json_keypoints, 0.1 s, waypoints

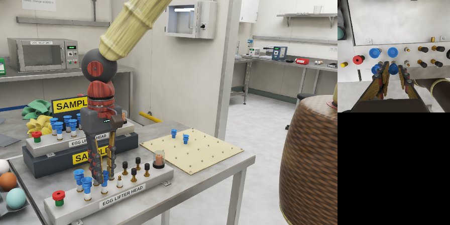R 422 547 950, -1 -1 -100, 7 -100 1, 24. Base. Camera -159 793 1319, 75 -59 -31, -60 -80 5
{"arm": {"points": [423.0, 548.3, 1070.3, 420.5, 569.6, 950.2, 423.7, 525.3, 950.5]}, "base": [0.0, 0.0, 0.000]}

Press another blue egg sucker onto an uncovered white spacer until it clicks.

{"arm": {"points": [423.1, 547.4, 1064.2, 421.3, 557.0, 944.2, 422.7, 536.6, 944.2]}, "base": [0.2, 0.0, 0.000]}
